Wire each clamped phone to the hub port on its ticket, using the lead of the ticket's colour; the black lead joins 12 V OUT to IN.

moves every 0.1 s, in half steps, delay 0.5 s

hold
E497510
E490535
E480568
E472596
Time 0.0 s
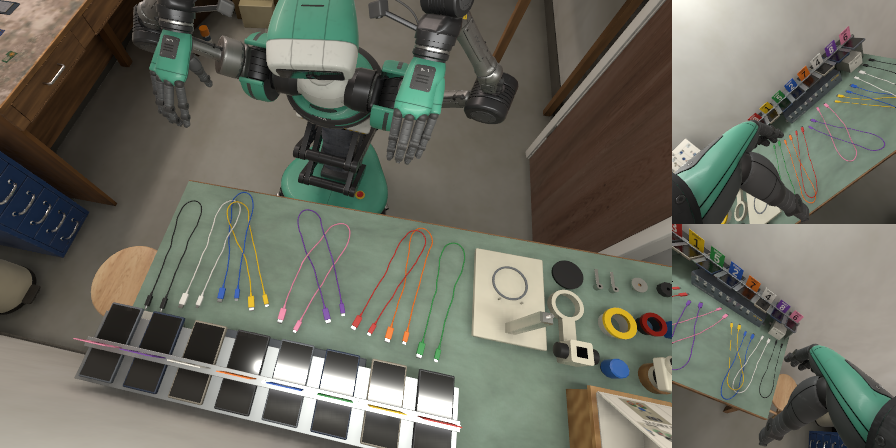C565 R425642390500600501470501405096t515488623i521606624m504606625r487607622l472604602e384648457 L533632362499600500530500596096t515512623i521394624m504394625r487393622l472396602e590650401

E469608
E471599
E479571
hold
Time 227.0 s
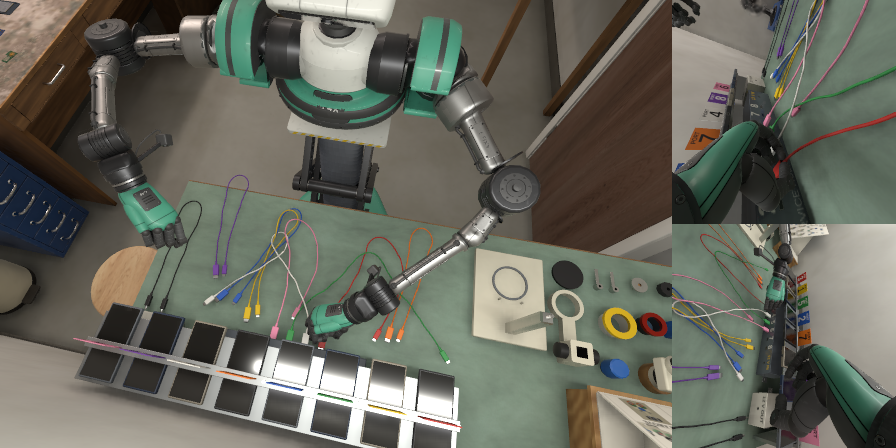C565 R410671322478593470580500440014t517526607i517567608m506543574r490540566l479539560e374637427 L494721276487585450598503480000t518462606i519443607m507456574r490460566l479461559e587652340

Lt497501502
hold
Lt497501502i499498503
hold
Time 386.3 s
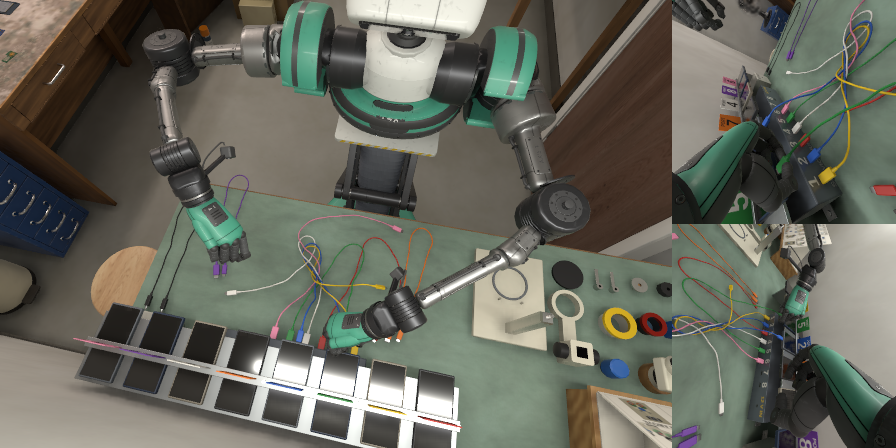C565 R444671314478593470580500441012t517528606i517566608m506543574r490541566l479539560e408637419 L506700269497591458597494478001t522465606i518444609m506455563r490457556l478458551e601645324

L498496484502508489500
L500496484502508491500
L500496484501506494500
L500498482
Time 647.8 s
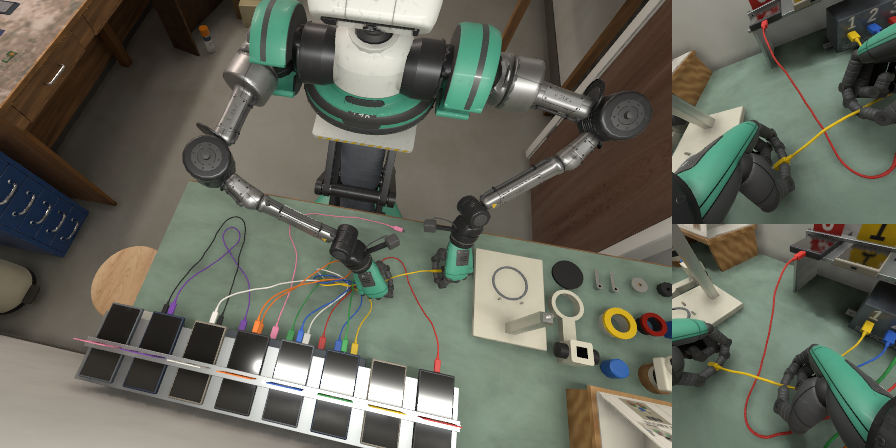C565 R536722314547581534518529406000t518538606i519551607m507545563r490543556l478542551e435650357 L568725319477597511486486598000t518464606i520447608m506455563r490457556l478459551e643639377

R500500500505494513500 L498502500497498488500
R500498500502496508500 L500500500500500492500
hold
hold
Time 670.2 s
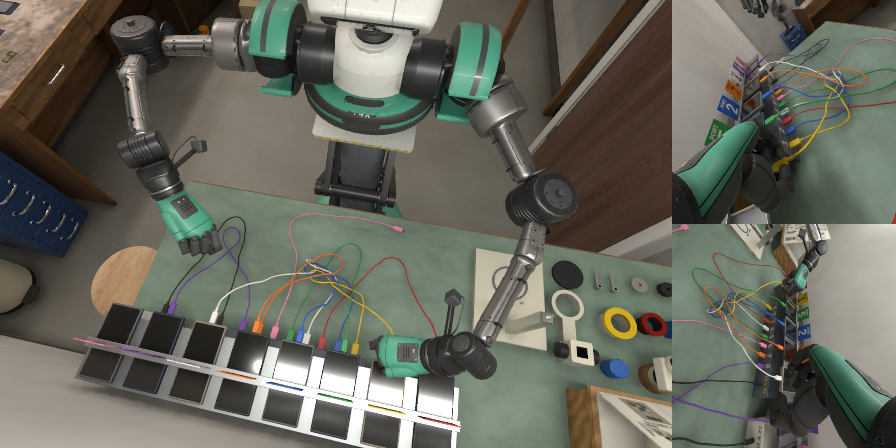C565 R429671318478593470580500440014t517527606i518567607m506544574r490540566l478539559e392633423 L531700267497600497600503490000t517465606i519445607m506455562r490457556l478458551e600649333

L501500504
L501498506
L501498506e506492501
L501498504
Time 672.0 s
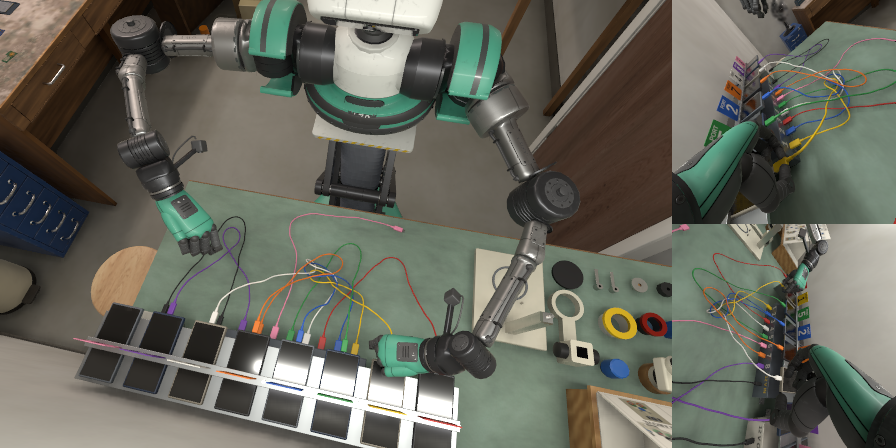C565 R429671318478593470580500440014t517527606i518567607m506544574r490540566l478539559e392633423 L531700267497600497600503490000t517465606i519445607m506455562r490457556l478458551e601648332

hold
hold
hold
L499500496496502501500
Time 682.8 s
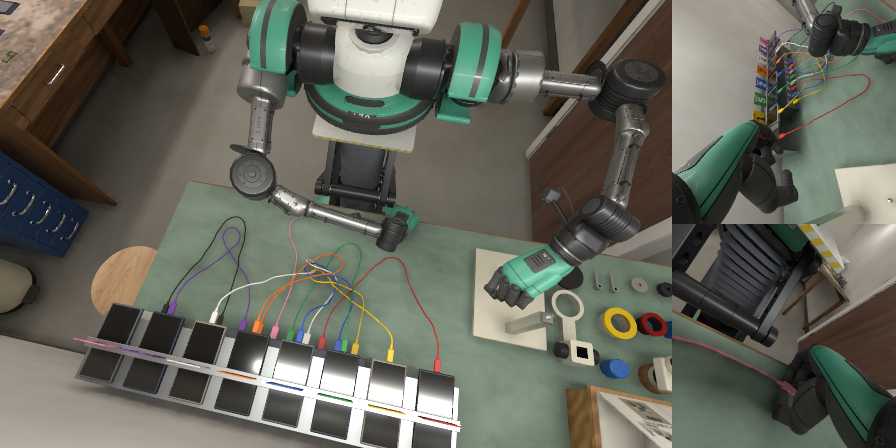C565 R544731354509600498543497590005t517533606i518561607m506544574r490540566l479539560e456660354 L588671291509593463597500523014t517473606i517433607m506456574r490460566l478460559e646630385

Rt502510495i502490495m500500497r500500497
R498502500t501511495i502489495m500500497r500500497l501501497
R498500500m500500497r500500497
R498492500m500500497r500500497l500500498
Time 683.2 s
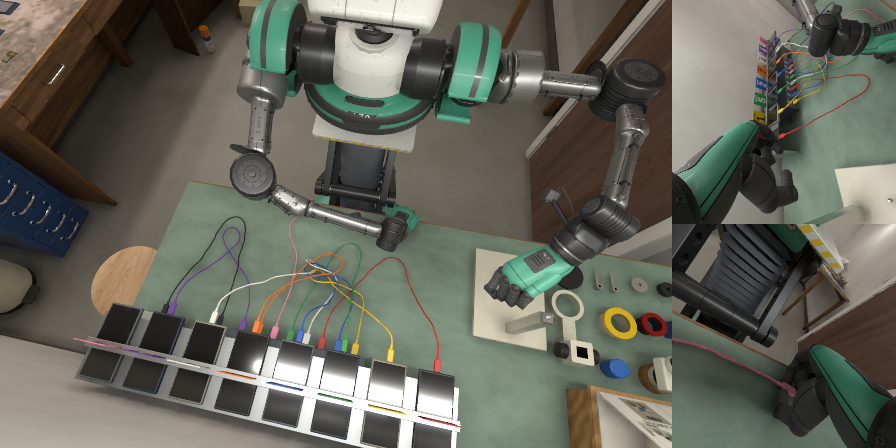C565 R544731354509600499543497590003t517534606i518558607m506544574r490540566l479539559e456660354 L588671291509593463597500523014t517473606i517433607m506456574r490460566l478460559e646630385

R498478500m500500497r500500497l500500498
R496458501
R492444500m500500497r500501497l500501498
R482430500500504500500e470462494
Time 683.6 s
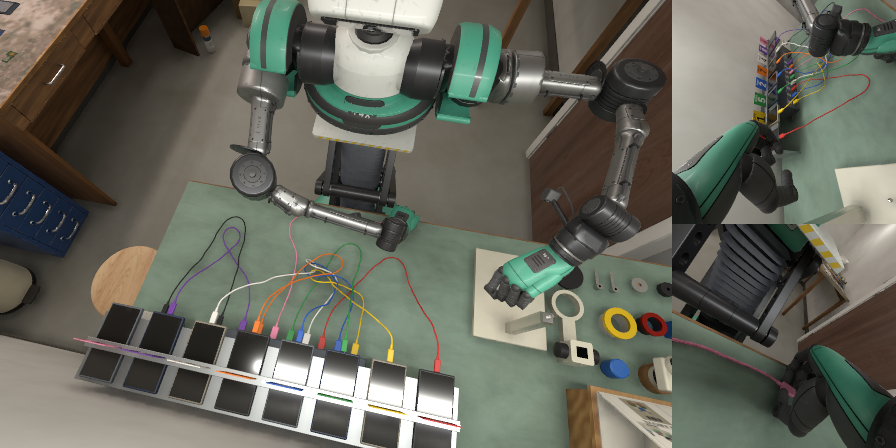C565 R544731354509600499543497590002t518534606i519558607m506544570r490540563l479539556e456660354 L588671291509593463597500523014t517473606i517433607m506456574r490460566l478460559e646630385

R471420500500508500500m500500497l500501498e456456497
R457416499500518500500e438456506
R447418500500530500500m500501498r499501499l500501499e420458516
R436424500502538500500e408458529
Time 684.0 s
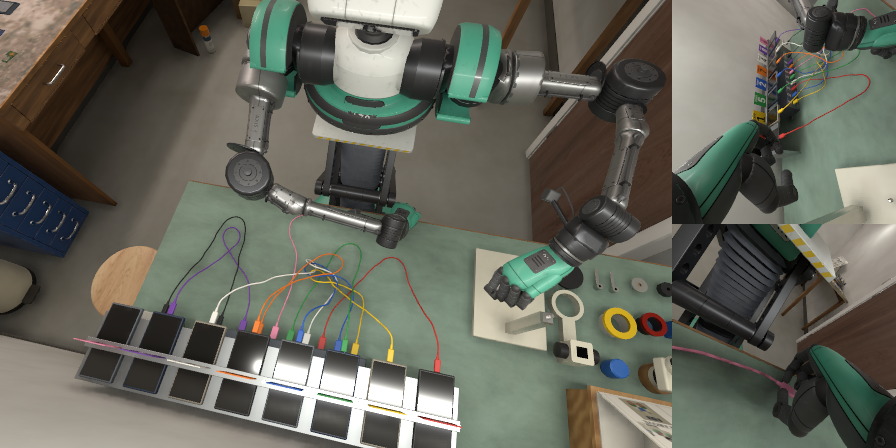C565 R543724354509600498543497590002t518534606i518558608m507544566r490540559l479540553e455658353 L588671291509593463597500523014t517473606i517433607m506456574r490460566l478460559e646630385

R428432499502542502500
R424442498500546500500r500502499 L500498500
R420454501500546500500
R418462502502546500500e409470578
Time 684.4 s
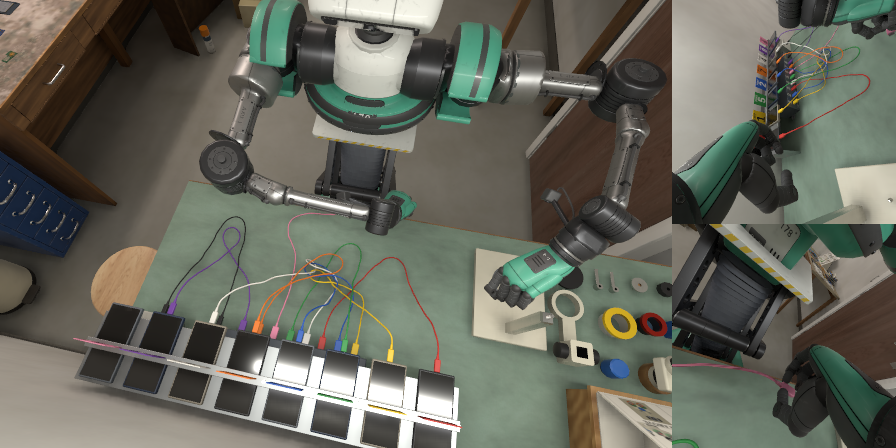C565 R536707354509600497552498585002t518534606i518558608m507544563r490541557l478541551e445650353 L588671291509593463597500523014t517473606i517433607m506456574r490460566l478460559e646630385

R416468502502548500500
R415472503500548502500
R411478503500546502500
R411480503500546500500
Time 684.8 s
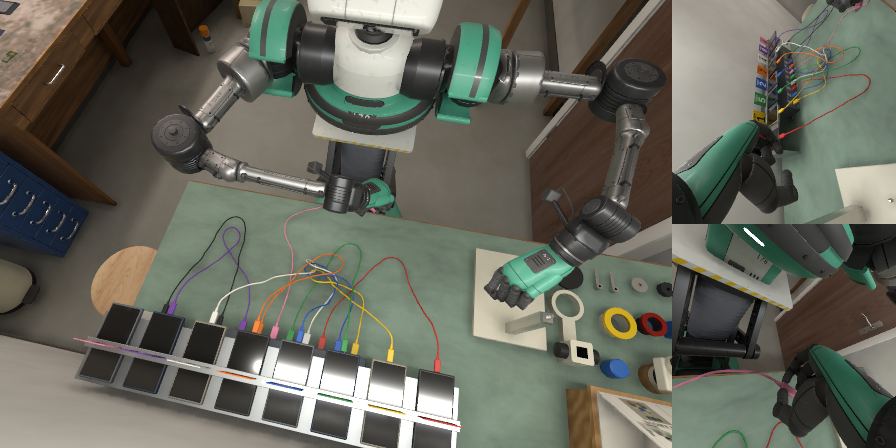C565 R520694353508600494577498564002t518534606i518558608m507545562r490543556l478542551e424641361 L588671291509593463597500523014t517473606i517433607m506456574r490460566l478460559e646630385

R411484503500544500500
R413486503500538502500
R417490504502534502500
R425492502502528502500
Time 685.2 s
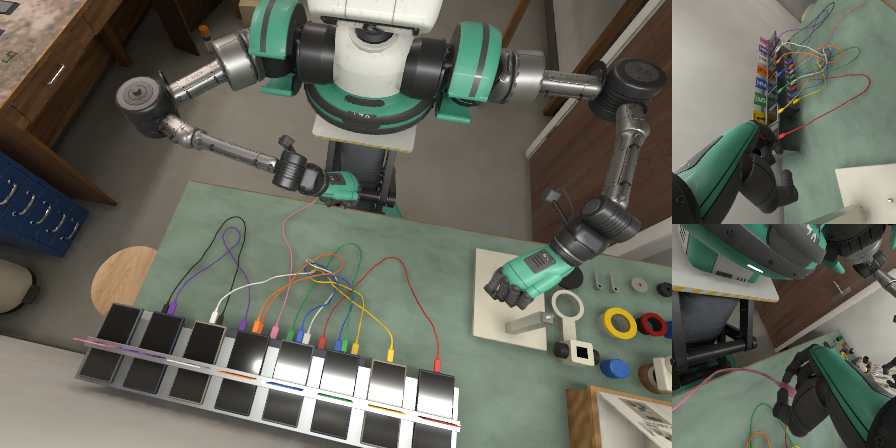C565 R502687353505600492594498533002t518534606i518558608m507545562r490543556l478542551e405636380 L588671291509593463597500523014t517473606i517433607m506456574r490460566l478460559e646630385

R431494503500522502500
R441494503500514500500
R449494503500508500500
R462496502
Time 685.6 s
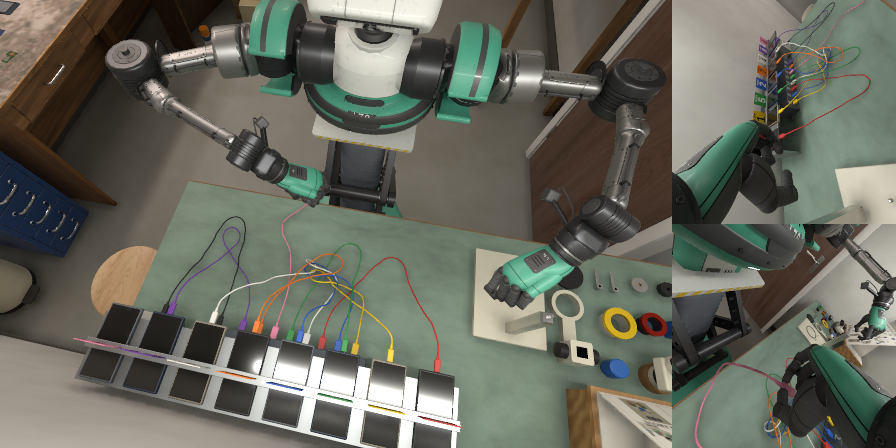C565 R485684354503599491600497506002t518534606i518558608m507545562r490543556l478542551e394634405 L588671291509593463597500523014t517473606i517433607m506456574r490460566l478460559e646630385

R471498500
R485500499
hold
hold
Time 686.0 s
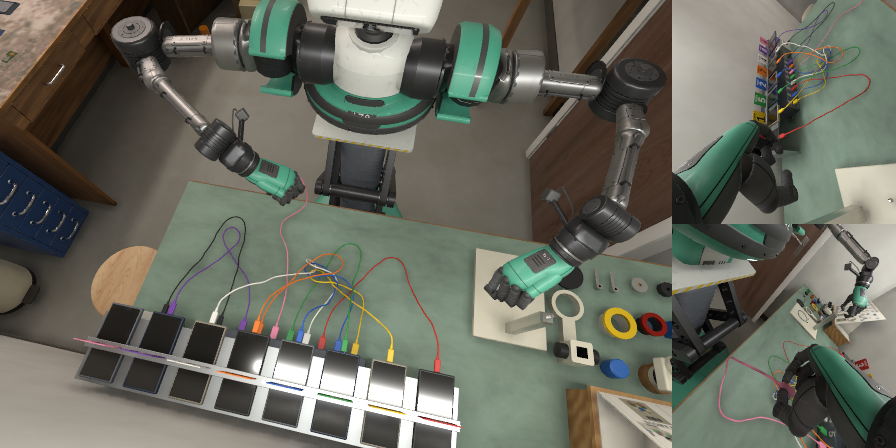C565 R469682354502600491599497488002t518534606i518558608m507545562r490543556l478542551e392634423 L588671291509593463597500523014t517473606i517433607m506456574r490460566l478460559e646630385

hold
B500498500
B500490500
B500479500
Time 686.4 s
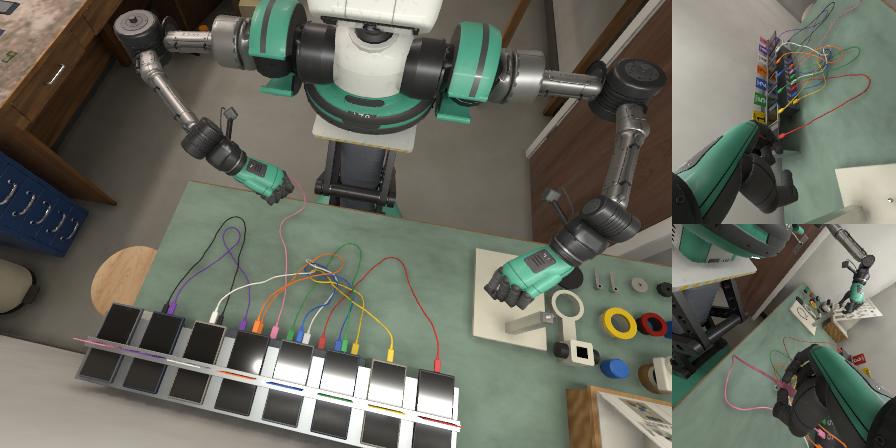C565 R464682354502600491599497487002t518534606i518558608m507545562r490543556l478542551e392633428 L588671291509593463597500523014t517473606i517433607m506456574r490460566l478460559e646630385

B500468500
B500460500
B500453500
B500448500
B501445500
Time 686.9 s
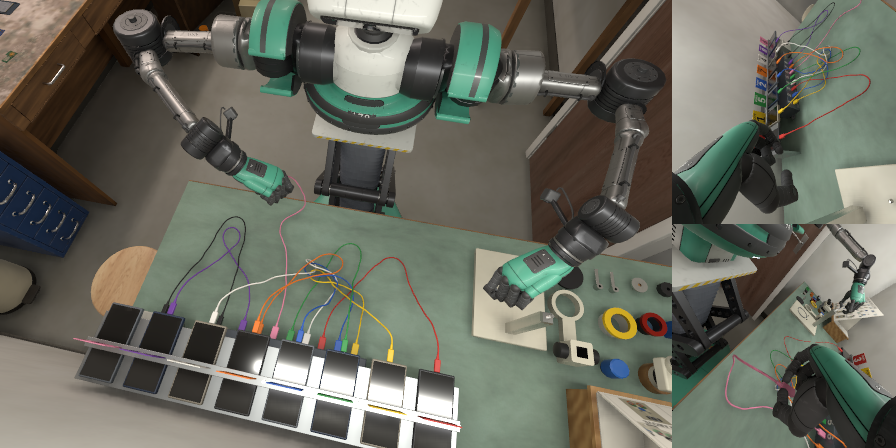C565 R463682354501600491599498487002t518534606i518558608m507545562r490543556l478542551e391633428 L588671291508593463597500523014t517473606i517433607m506456574r490460566l478460559e644630386

B501444500
B500446500
B500451500
R502498502 B500457500
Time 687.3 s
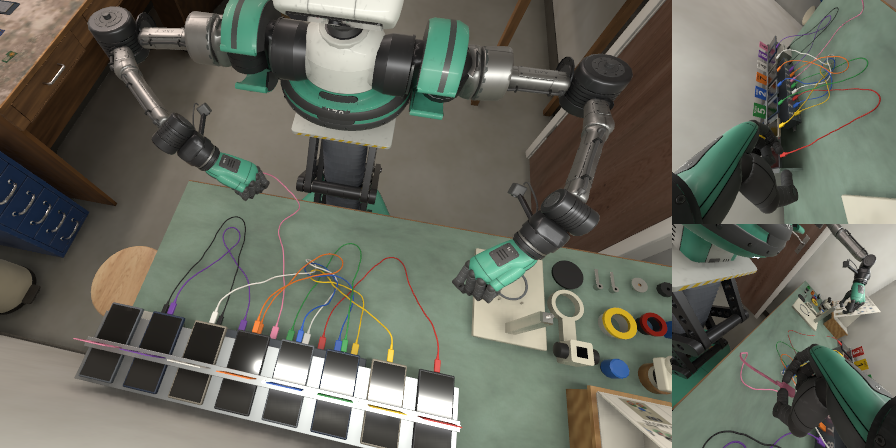C565 R446682358501600491599497487002t518534606i518558608m507545562r490543556l478542551e375633431 L571671295509593463597500523014t517473606i517433607m506456574r490460566l478460559e628630389

B500465500
B500475500
B500485500
hold
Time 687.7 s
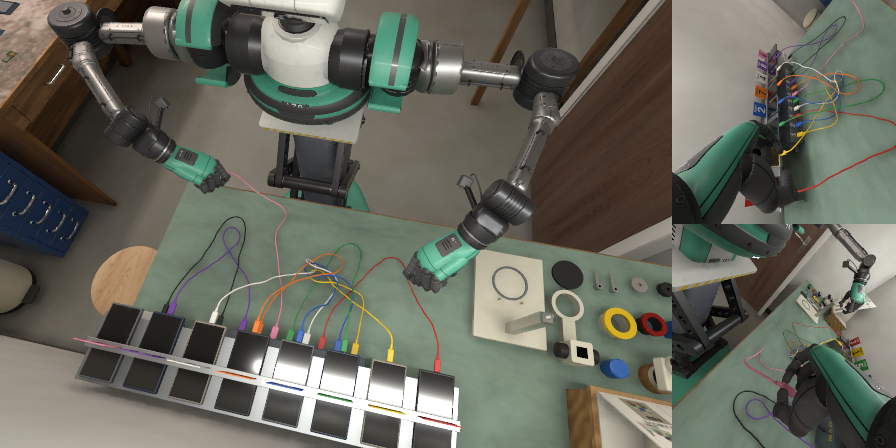C565 R422682362502600491599497487002t518534606i518558608m507545562r490543556l478542551e351633436 L547671299509593463597500523014t517473606i517433607m506456574r490460566l478460559e605630394

hold
hold
hold
hold
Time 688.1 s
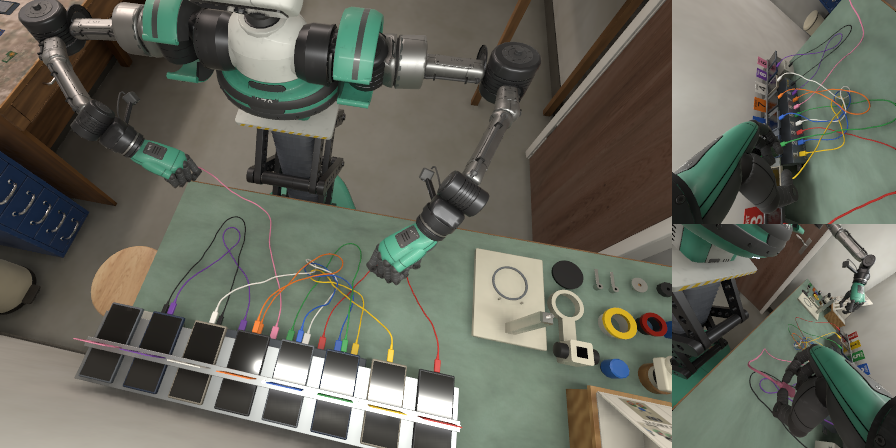C565 R407682366502600491599497487002t518534606i518558608m507545562r490543556l478542551e336633439 L531671302509593463597500523014t517473606i517433607m506456574r490460566l478460559e589630397

hold
hold
hold
R495502489
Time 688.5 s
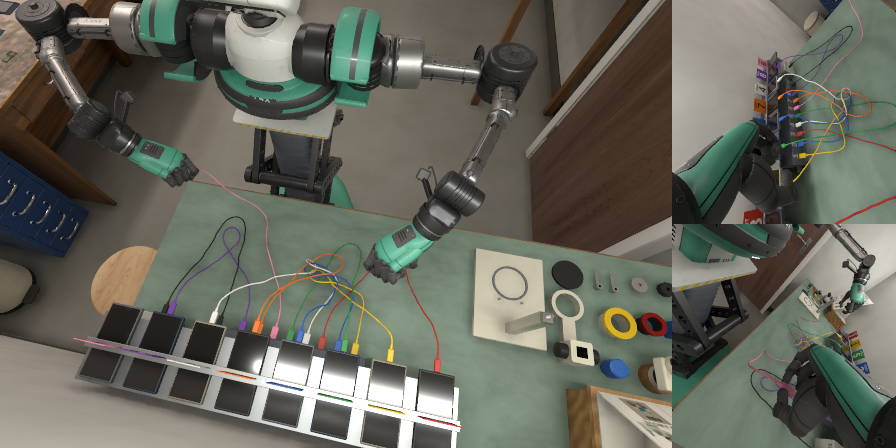C565 R406682366502600491599497487002t518534606i518558608m507545562r490543556l478542551e335633440 L531671303509593463597500523014t517473606i517433607m506456574r490460566l478460559e588630397

R489504476
R482508463
R475512450502502500500
R469516435
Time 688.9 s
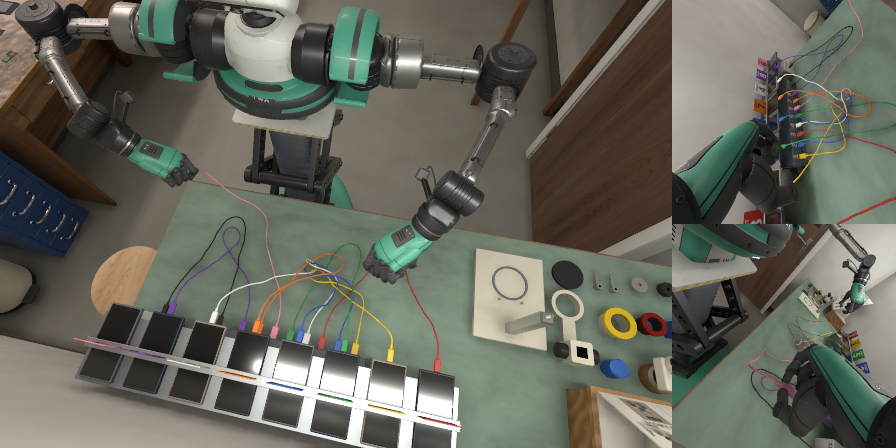C565 R406682366502600491599497487002t518534606i518558608m507545562r490543556l478542551e335633440 L530671303509593463597500523014t517473606i517433607m506456574r490460566l478460559e588630397

R464518422504502501500
R457520407504504501500
R451524398504506501500
R450526392506506501500e518506414
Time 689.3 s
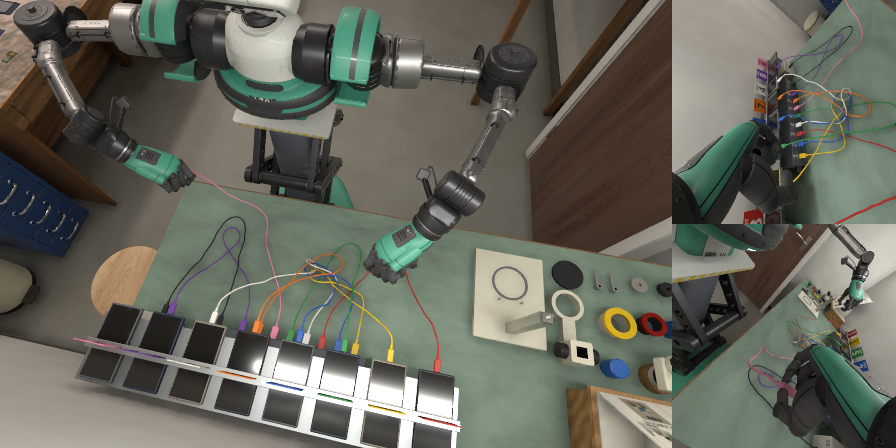C565 R404683361501600491599497487002t518534606i518558608m507545562r490543556l478542551e334634436 L531671303509593463597500523014t517473606i517433607m506456574r490460566l478460559e588630397

R452526392507504503500i502489493
R461524398505504503500
R473524406502504502500
R486522417
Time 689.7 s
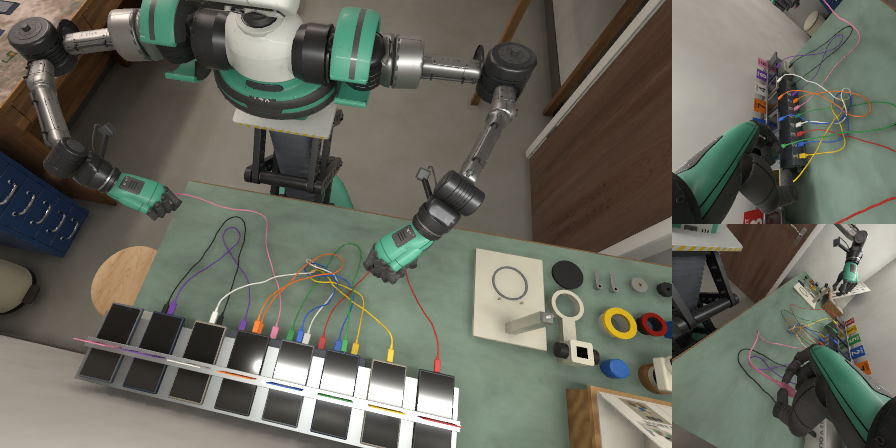C565 R396687345501600494599498485002t518534606i518558608m507545562r490543556l478542551e335636423 L531671303509593463597500523014t517473606i517433607m506456574r490460566l478460559e588630397

R497522429500502502500
R499522441e537506447
R498518453498500500500e532502458
R495514466
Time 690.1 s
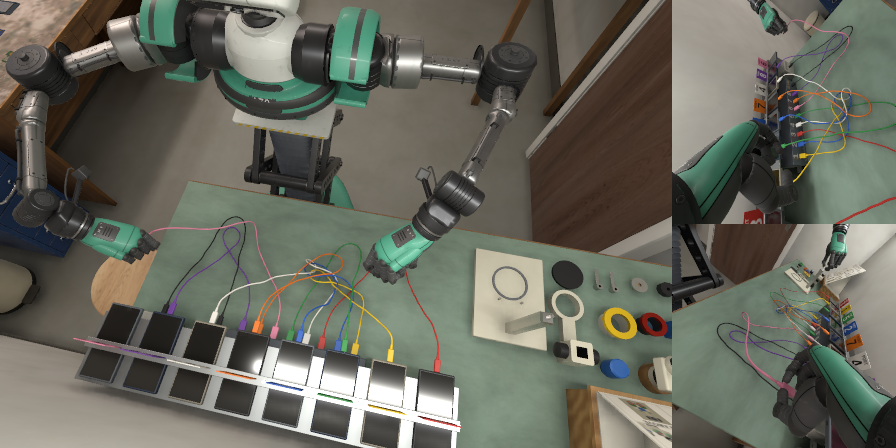C565 R386693322500600500598499481002t518534606i518558608m507545562r490543556l478542551e341638403 L531671303509593463597500523014t517473606i517433607m506456574r490460566l478460559e588630397

R495510479
R498506490
hold
R500498500
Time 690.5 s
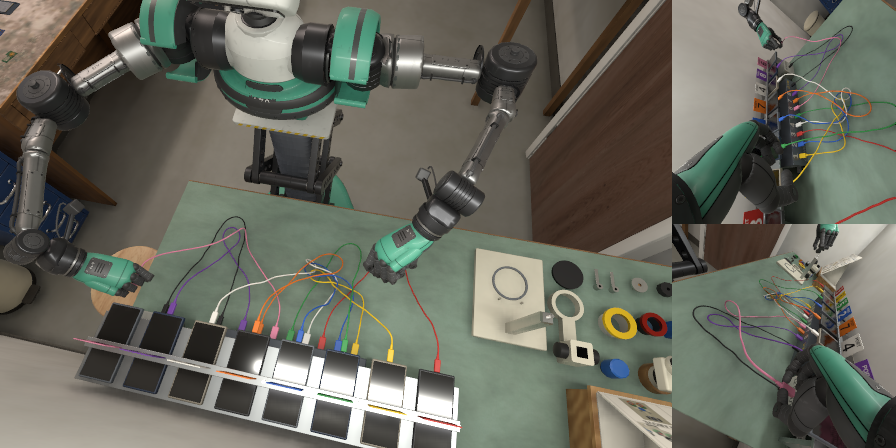C565 R385698306500600501598500480002t518534606i518558608m507545562r490543556l478542551e350641389 L531671303509593463597500523014t517473606i517433607m506456574r490460566l478460559e588630397

hold
hold
hold
R499500496493502497500
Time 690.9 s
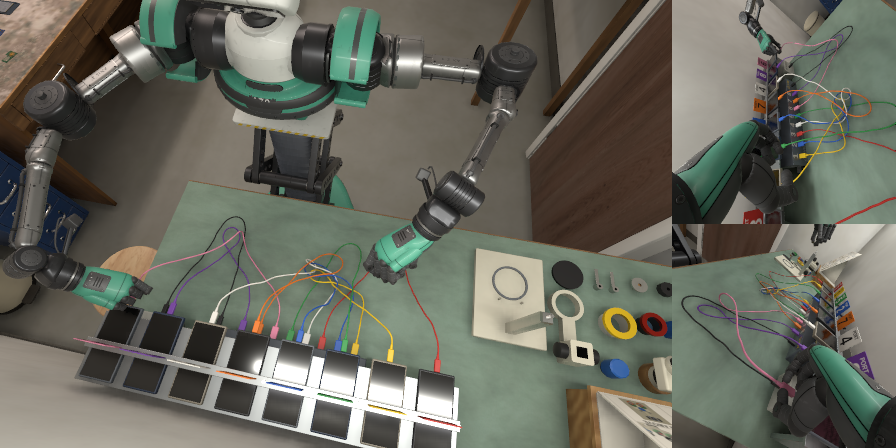C565 R384700301500600500598500480002t518534606i518558608m507545562r490543556l478542551e354642384 L531671303509593463597500523014t517473606i517433607m506456574r490460566l478460559e588630397

R497500495489504494500
R496500493489504494500
R496500493
R499500496498500498500
hold
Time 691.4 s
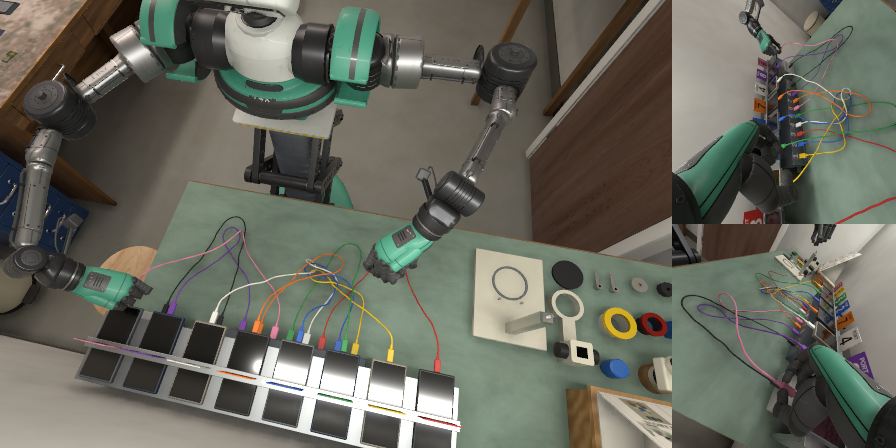C565 R384700301500600499598500480002t518534606i518558608m507545562r490543556l478542551e354642384 L531671303509593463597500523014t517473606i517433607m506456574r490460566l478460559e588630397

Rt500510495
hold
hold
R500498500
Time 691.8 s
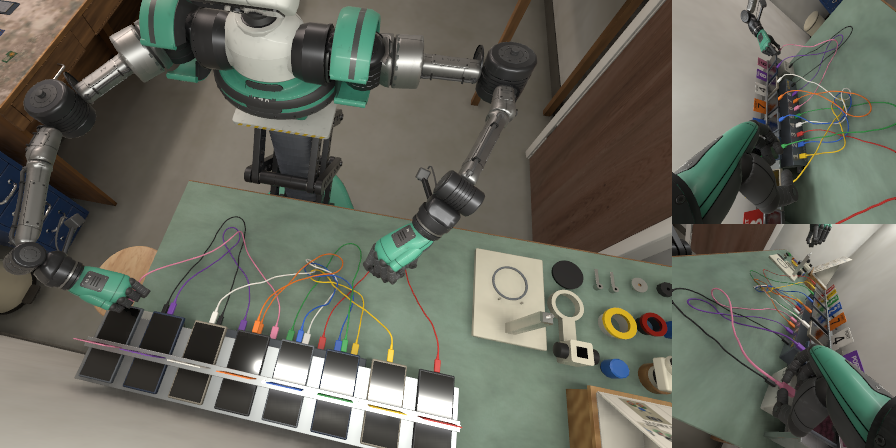C565 R383700299503600493597495478002t518534606i518558608m507545562r490543556l478542551e352643386 L530671303509593463597500523014t517473606i517433607m506456574r490460566l478460559e588630397

R500498498498502500500
R499498496
R499500496500500500500
R499500496
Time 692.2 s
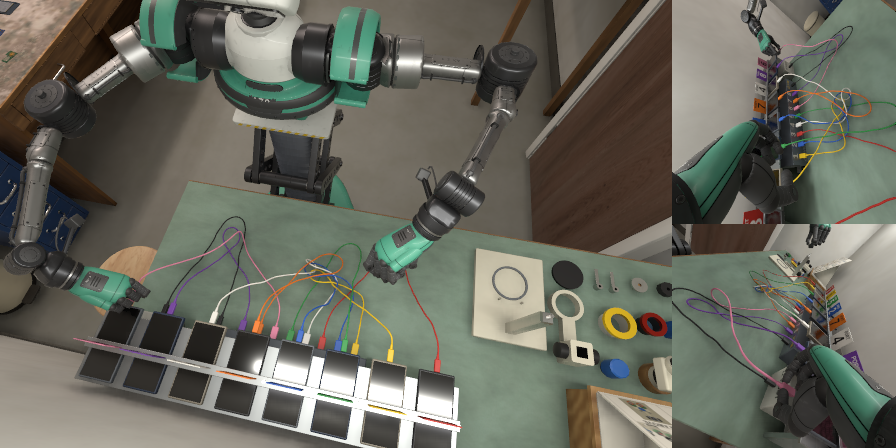C565 R384700299504600493597495478002t517534606i518558608m507545562r490543556l478542551e352643386 L531671303509593463597500523014t517473606i517433607m506456574r490460566l478460559e588630397

R499500494
hold
R499498496
hold
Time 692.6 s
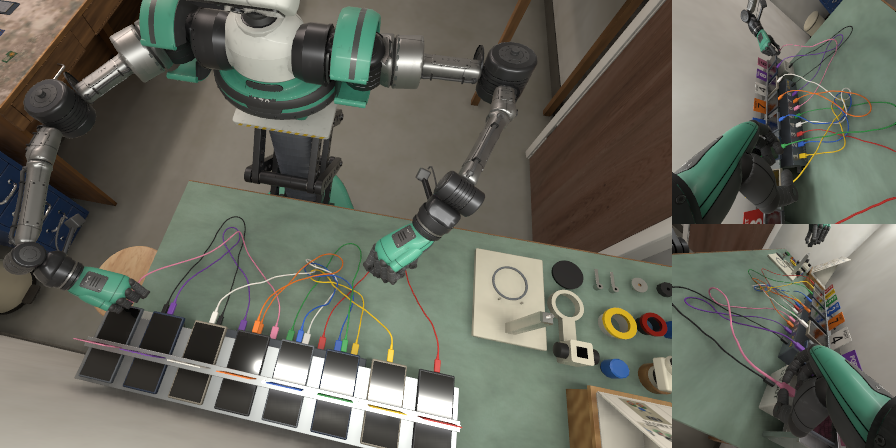C565 R383700298503600492597495478002t517534606i518558608m507545562r490543556l478542551e352643386 L531671303509593463597500523014t517473606i517433607m506456574r490460566l478460559e588630397

hold
hold
Rt501516491i503484489m500500501
Rt502519489i504482487
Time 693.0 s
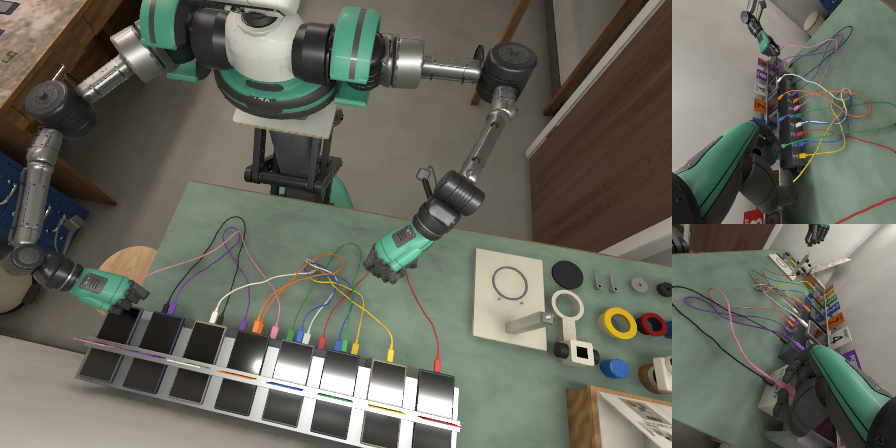C565 R383700298503600492597495478002t517534606i519558608m507545562r490543556l478542551e353643385 L531671303509593463597500523014t517473606i517433607m506456574r490460566l478460559e588630397

R499498496502502500500t502520488i504481486
hold
R499500494i504480486m500500499
R496500493
R494498491
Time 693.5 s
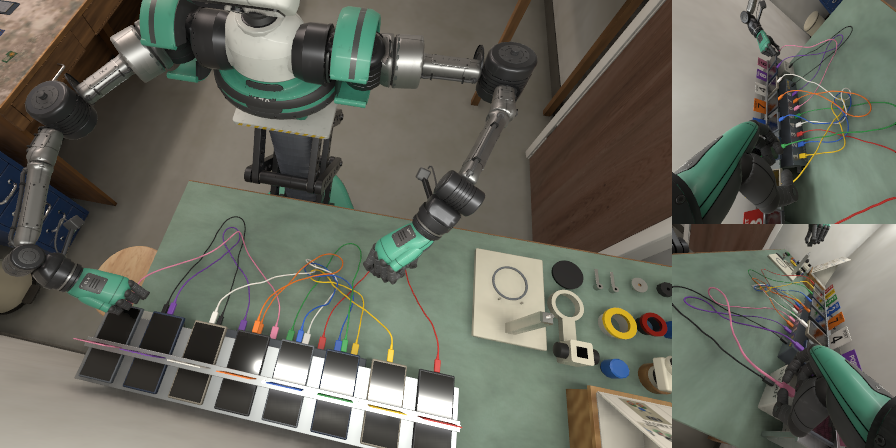C565 R383700298503600492597495478002t518534606i519558608m507545563r490543556l478542551e353643385 L531671303509593463597500523014t517473606i517433607m506456574r490460566l478460559e588630397

R494498491
hold
R496500493500502500500
R497500495
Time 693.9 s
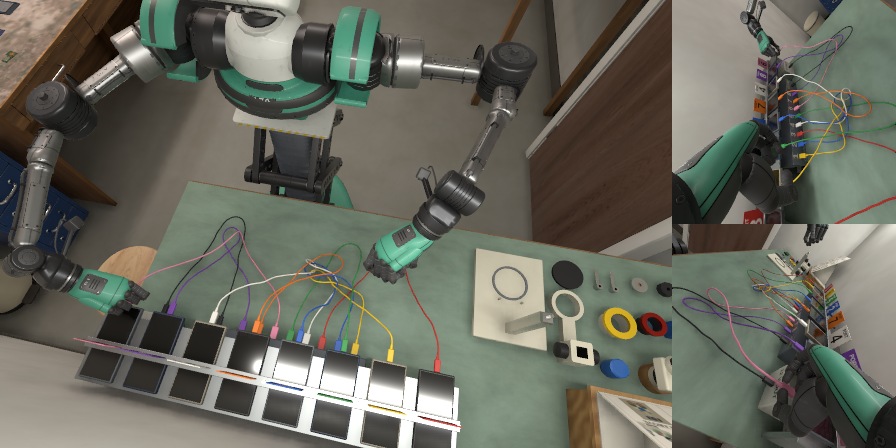C565 R384700298504600493597495477002t518534606i519557608m507545563r490543556l478542551e353643385 L531671303509593463597500523014t517473606i517433607m506456574r490460566l478460559e588630397

hold
hold
hold
hold
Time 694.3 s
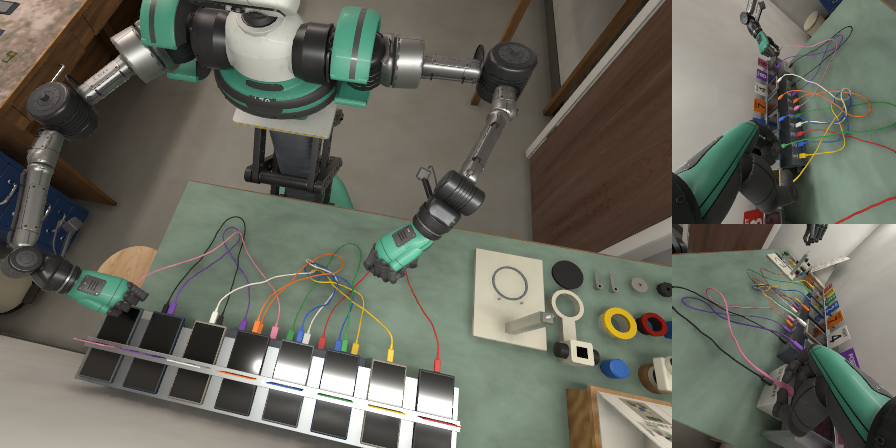C565 R383700297504600493597495477002t518534606i519557608m507545562r490543556l478542551e354643384 L531671303509593463597500523014t517473606i517433607m506456574r490460566l478460559e588630397

hold
hold
hold
hold
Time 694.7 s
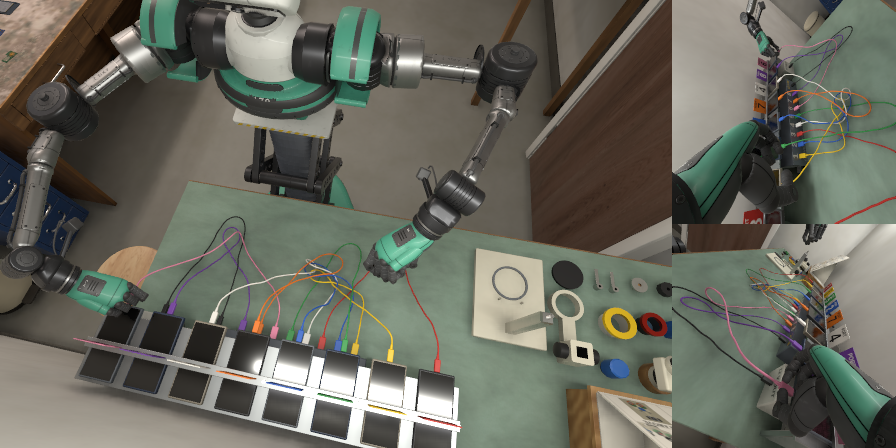C565 R383700297503600493597495477002t518534606i519557608m507545562r490543556l478542551e354643384 L531671303509593463597500523014t517473606i517433607m506456574r490460566l478460559e588630397

R497500495498502500500
R499498494496502501500
R496498493496502501500
R496500493496502501500
R496500491
R494500491
R494500491
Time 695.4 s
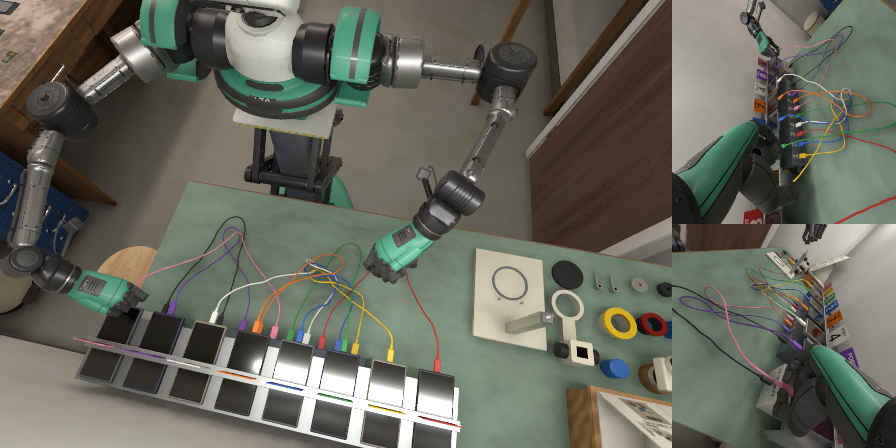C565 R383700297503600492597495476002t518534606i519557608m507545562r490543556l478542551e354643384 L531671303509593463597500523014t517473606i517433607m506456574r490460566l478460559e588630397

hold
hold
hold
R497500495t500511495i502489494 L489500496t500502500i500498500
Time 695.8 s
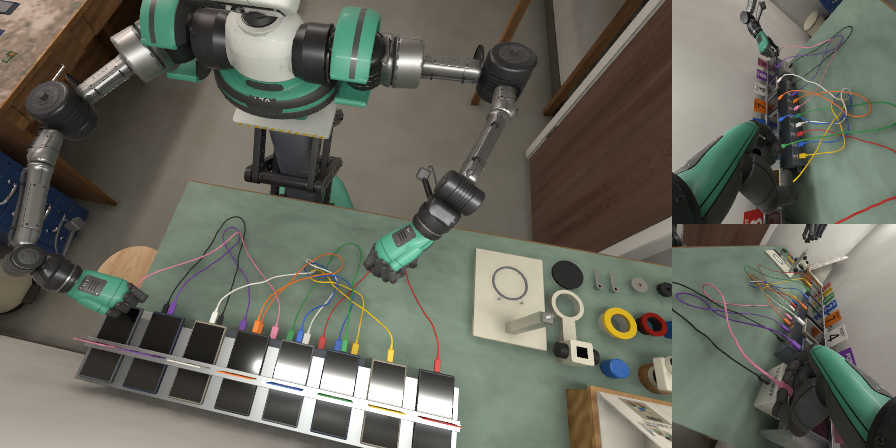C565 R383700296503599490597495476002t519534607i519557608m507545562r490543556l478542551e353643385 L531671303509593463597500523014t517473606i517433607m506456574r490460566l478460559e588630397

R498500498t501500500i500499500 L479500497
R500500500t500499500i500501500 L466502495
R500498502t499498500i499502500 L456500493
R501496504t499498500i499503500 L447500493
R501492506t499497500i499503499 L443500494
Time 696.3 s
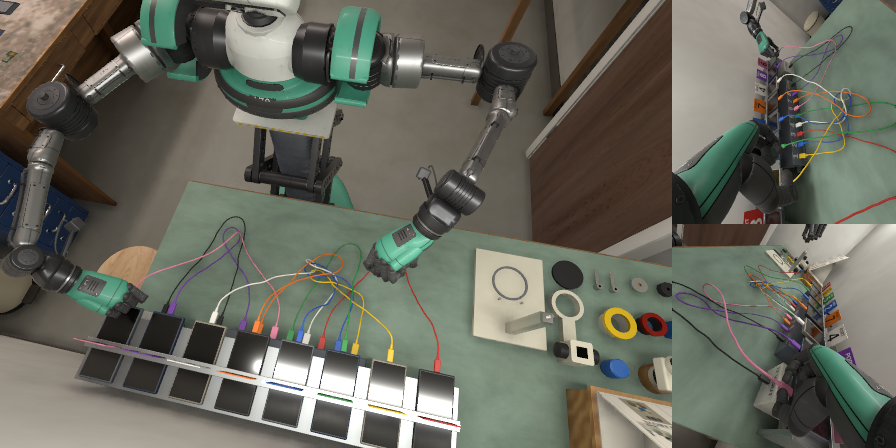C565 R383700296503599490597495476002t518534607i519557608m507545562r490543556l478542551e354643385 L531671303509593463597500523014t517473606i517433607m506456574r490460566l478460559e588630397

R502486510t499492500i498509500m500499504r500498504l501498502 L448498495
R503478512t499492501i499509500m500499506r500499503l501497503 L456498495
R502466518498504500500t499495500i499507500m500500507r500498507l500498505 L469498497
R498458527494508501500m500500506r500500504 L479500498
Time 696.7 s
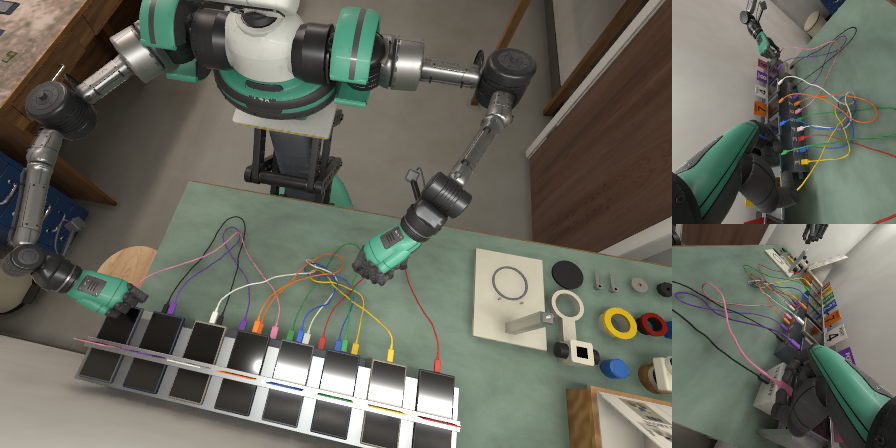C565 R383700296503599490597495476004t519533607i519558608m507545562r490543556l478542551e353643385 L525671302509593464597500523017t517475606i517431607m506456574r490460566l478460559e587631393

R492454539491512504500m500500506r500500504l500500502e459472556
R486452548489516506500r500500502l501500502 L497498503
R478454558488522509500r500500502
R475456563484526510500
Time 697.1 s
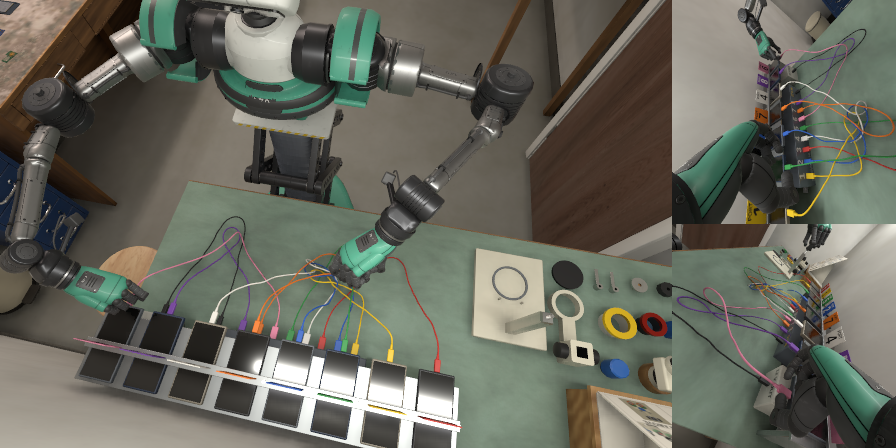C565 R384697297503599490597495476015t518526607i517567608m507544566r490542559l479540553e351642387 L513671300509593464597500523017t517475606i517431607m506456574r490460566l478460559e585634385

R475460561484526510500r500500501l500500502 L500500500
R478464556486524509500r500499501
R480466549490520508500
R483470545492516508500r500499501
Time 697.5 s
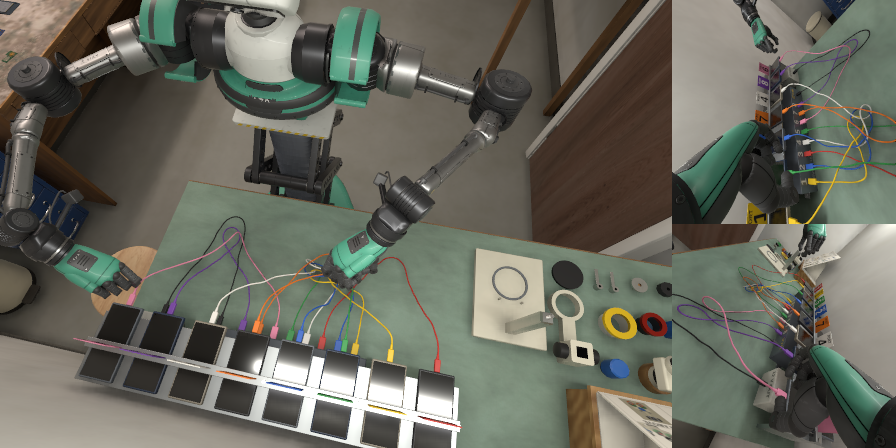C565 R382687305498599484594496467018t517524607i517569608m507544573r490541563l478539557e343637399 L510671300509593464597500523017t517475606i517431607m506456574r490460566l478460559e584634383

R486476538493514508500
R487480532495510505500
R489484523499506504500
R491488516500504502500
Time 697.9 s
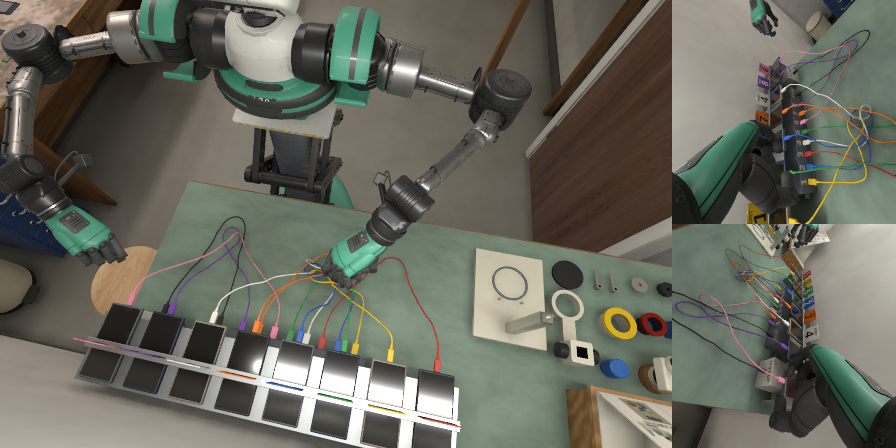C565 R376679317487595473587498450018t517524607i517569608m507544574r490541565l479539559e336633419 L510671300509593463597500523017t517475606i517431607m506456574r490460566l478460559e584634383

hold
R498498502
hold
hold
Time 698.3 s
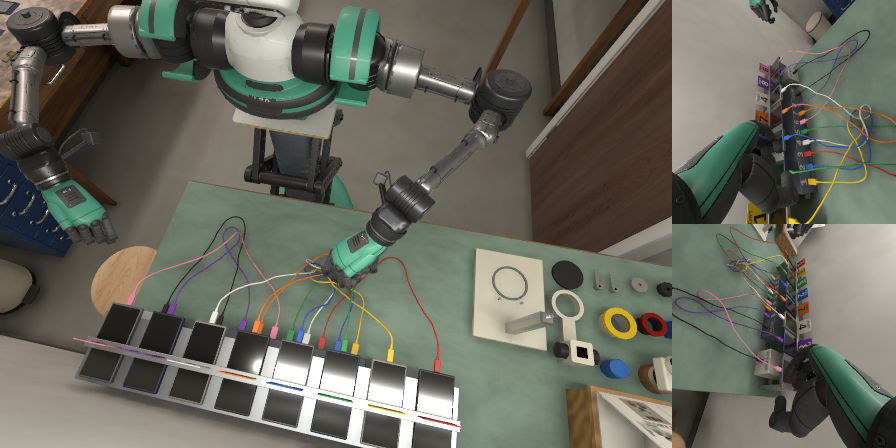C565 R372673325479593469581499441018t517524607i517569608m507544574r490540566l478539559e334632431 L510671300509593463597500523017t517475606i517431607m506456574r490460566l478460559e584634383

hold
hold
hold
hold
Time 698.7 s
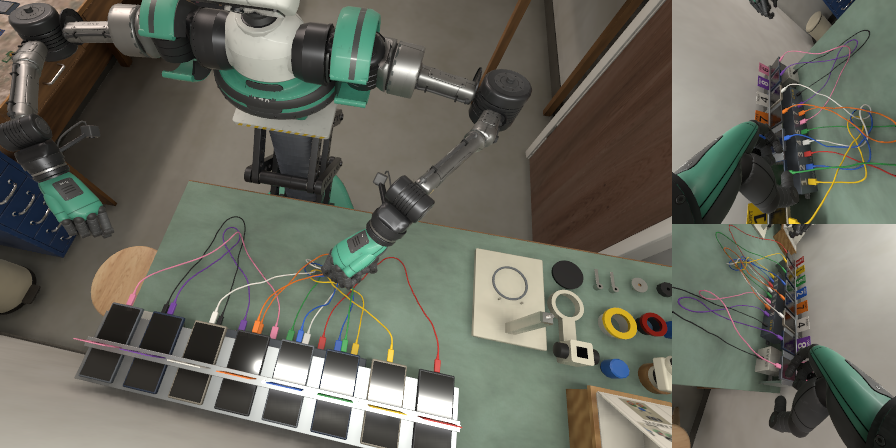C565 R371671328478593470580500440018t517524607i517569608m507544574r490540566l478539559e334632433 L510671300509593463597500523017t517475606i517431607m506456574r490460566l478460559e584634383

hold
hold
hold
hold
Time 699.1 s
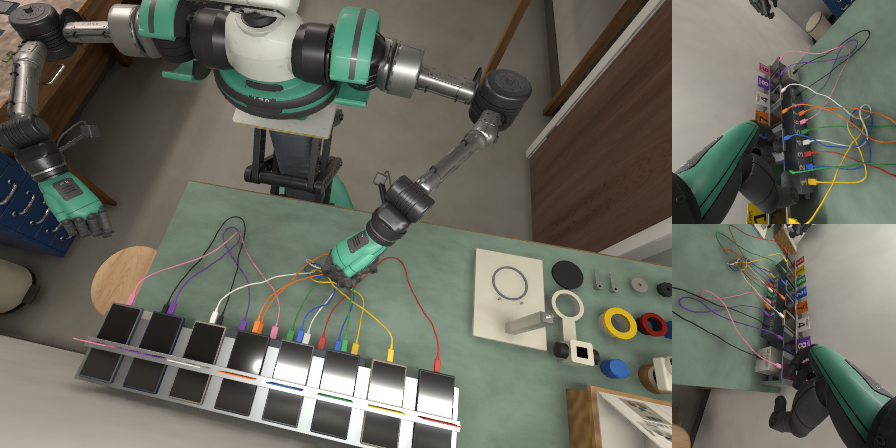C565 R371671328478593470580500440018t517524607i517569608m507544574r490540566l478539559e334632433 L510671300509593463597500523017t517475606i517431607m506456574r490460566l478460559e584634383

hold
hold
